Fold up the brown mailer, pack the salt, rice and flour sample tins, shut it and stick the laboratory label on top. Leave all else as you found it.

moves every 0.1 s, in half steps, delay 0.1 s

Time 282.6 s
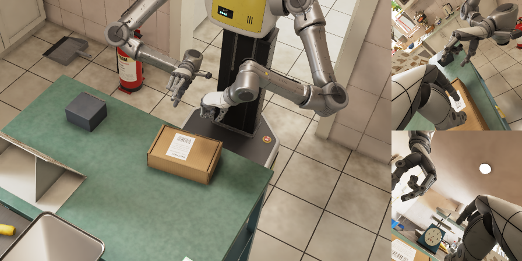C548 R500838586470547417484412455042t512511634i516591636m507547580r489543571e440836677 L534835564500600499593500464012t515469634i516429635m507453580r489457571e637814570

hold
hold
L500498503
hold
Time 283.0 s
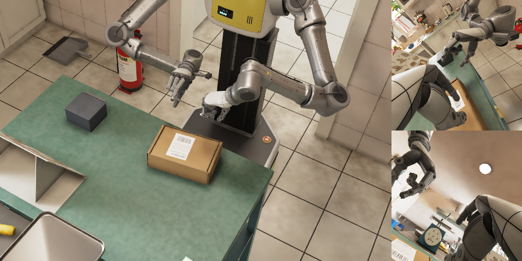C548 R500838586470547417484412455042t512511634i516591636m507547580r489543571e440836677 L535834564500600500593500463012t515469634i516429635m507453580r489457571e637813570

R500498506
R502496507
hold
hold
hold
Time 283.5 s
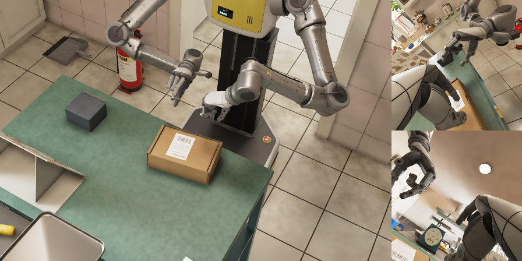C548 R500838587470547417484412455042t512511634i516591636m507547580r489543571e440836677 L535834564500600500593500463012t515469634i516429635m507453580r489457571e637813570

L517494504t499504500i500496500
L537490506t499508500i500492500
L557488507t498510500i500489500
L566486506t498511500i499489500
L566486506t498511500i499489500
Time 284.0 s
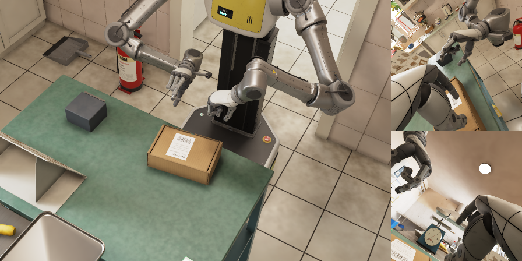C548 R500838587470547417484412455042t512511634i516591636m507547580r489543571e440836677 L542833564500600500593500463023t514476634i517422635m507453580r489457571e643812572

L560486507t499510500i500491500
L551488505
L543490505
L534492506
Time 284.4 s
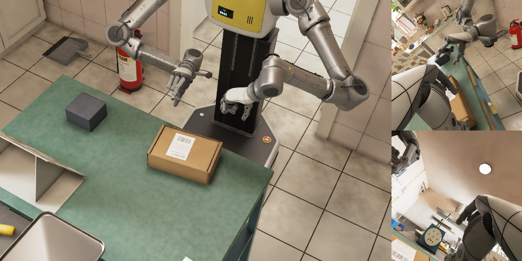C548 R500838587470547417484412455042t512511634i516591636m507547580r489543571e440836678 L554830565500600499593500464040t512488634i516410635m506453580r489457571e655809575

L526492504
L513496503
L506498502
hold
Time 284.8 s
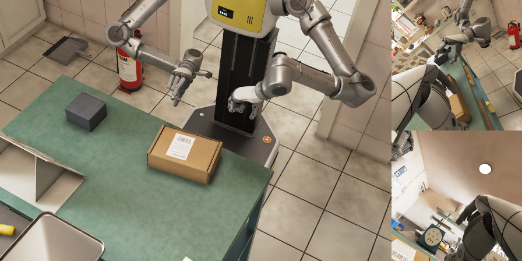C548 R500838587470547417484412455042t512511634i516591636m507547580r489543571e440836677 L560829565500600500593500463042t512489634i516410635m506453580r489457571e660808577

hold
hold
hold
hold
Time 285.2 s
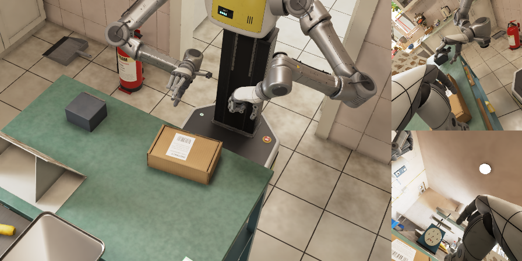C548 R500838587470547417484412455042t512511634i516591636m507547580r489543571e440836677 L560829565500600500593500463042t512489634i516410635m506453580r489457571e660808577

hold
hold
hold
